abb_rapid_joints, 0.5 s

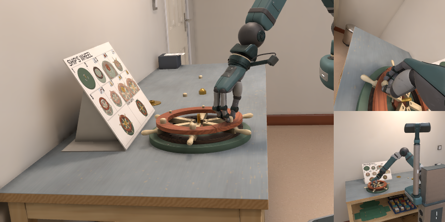R joints -48 33 105 5 0, 444 457 77, 0 0 -100, 66 75 0, 9, tips 15 35 124, 24 61 126, 7 57 124. Torso joints 597. Base. Camera 341 1669 417, 22 -94 -25, -98 -21 -7
MoveAbsJ [-48.5,33.4,104.5,5.3,-0.2], vmax, fine, tool0;
g_MoveTo 9.1;
Set_thumb [15.0,35.0,124.3];
Set_index [23.9,61.2,125.7];
Set_middle [6.6,57.1,124.5];
Set_torso [597.3];
Set_base [0.0,0.0,0.0];

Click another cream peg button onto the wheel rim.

MoveAbsJ [-48.4,33.4,104.5,5.3,-0.2], vmax, fine, tool0;
g_MoveTo 19.0;
Set_thumb [14.8,28.9,123.9];
Set_index [24.2,66.8,125.3];
Set_middle [6.6,63.4,123.8];
